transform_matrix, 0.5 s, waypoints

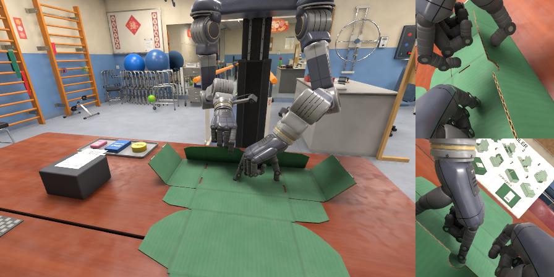R 463 -46 778, 25 5 -97, 94 21 26, 29, tips 16 17 106, 16 78 108, 6 44 74, -10 40 66, -21 39 59. L 503 41 727, 1 3 -100, -19 98 3, 70, tips 16 9 123, 16 -108 123, 6 -44 74, -10 -40 66, -22 -39 60. Base. Camera 1011 24 1052, -90 -22 -38, -24 97 -2
right matrix: -0.219 0.943 0.252 0.463 0.976 0.212 0.055 -0.046 -0.002 0.257 -0.966 0.778; gripper: 0.029; thumb: 0.016 0.017 0.106; index: 0.016 0.078 0.108; middle: 0.006 0.044 0.074; ring: -0.010 0.040 0.066; little: -0.021 0.039 0.059
left matrix: -0.982 -0.190 0.012 0.503 -0.189 0.982 0.030 0.041 -0.018 0.027 -0.999 0.727; gripper: 0.070; thumb: 0.016 0.009 0.123; index: 0.016 -0.108 0.123; middle: 0.006 -0.044 0.074; ring: -0.010 -0.040 0.066; little: -0.022 -0.039 0.060
base: 0.000 0.000 0.000

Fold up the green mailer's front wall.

right matrix: -0.219 0.929 0.298 0.490 0.976 0.209 0.065 -0.053 -0.002 0.305 -0.952 0.764; thumb: 0.014 0.017 0.106; ring: -0.010 0.040 0.065
left matrix: -0.983 -0.183 -0.008 0.497 -0.183 0.982 0.052 0.044 -0.001 0.052 -0.999 0.711; gripper: 0.055; thumb: 0.018 0.008 0.123; index: 0.018 -0.105 0.124; middle: 0.006 -0.044 0.073
